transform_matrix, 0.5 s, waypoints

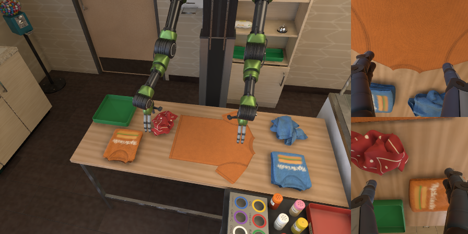R 582 -355 155, 0 0 -100, 100 0 0, 126, tips 0 -75 146, 12 74 147, -12 74 147. L 576 172 124, 0 0 -100, -100 0 0, 126, tips 0 75 145, 12 -74 147, -12 -74 147. Base. Camera 1483 6 1190, -67 -15 -73, -16 98 -6
right matrix: 0.000 1.000 -0.004 0.582 1.000 0.000 0.000 -0.355 0.000 -0.004 -1.000 0.155; gripper: 0.126; thumb: 0.000 -0.075 0.146; index: 0.012 0.074 0.147; middle: -0.012 0.074 0.147
left matrix: 0.000 -1.000 -0.003 0.576 -1.000 0.000 0.000 0.172 0.000 0.003 -1.000 0.124; gripper: 0.126; thumb: 0.000 0.075 0.145; index: 0.012 -0.074 0.147; middle: -0.012 -0.074 0.147
base: 0.000 0.000 0.000

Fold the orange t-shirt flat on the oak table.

right matrix: 0.000 1.000 -0.004 0.581 1.000 0.000 0.001 -0.356 0.001 -0.004 -1.000 0.155
left matrix: 0.000 -1.000 -0.004 0.576 -1.000 0.000 0.001 0.170 -0.001 0.004 -1.000 0.124
base: 0.071 -0.002 -0.062
